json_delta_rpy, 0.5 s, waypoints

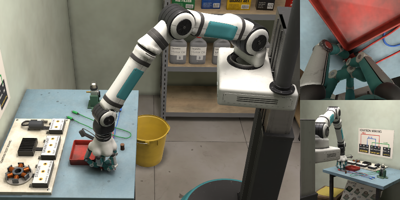R 582 356 6, 9 2 -100, -98 -19 -9, 18, tips 0 -17 132, -15 5 114, 10 14 133, -10 14 133, 20 8 89. Base. Camera 260 1516 1145, 10 -82 -57, -99 -13 1

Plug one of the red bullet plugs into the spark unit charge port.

{"arm": {"position": {"x": 0.2, "y": -0.3, "z": -6.9}, "rotation": {"roll": 0.1, "pitch": -0.1, "yaw": 0.0}, "grip": 0.11, "thumb": {"thumb_x": 0.0, "thumb_y": -0.1, "thumb_z": 0.0}, "index": {"index_x": -6.0, "index_y": 2.0, "index_z": -11.1}, "middle": {"middle_x": -0.1, "middle_y": 0.0, "middle_z": -0.2}, "ring": {"ring_x": 0.2, "ring_y": 0.2, "ring_z": -0.2}, "little": {"little_x": -0.6, "little_y": -0.9, "little_z": 3.5}}}
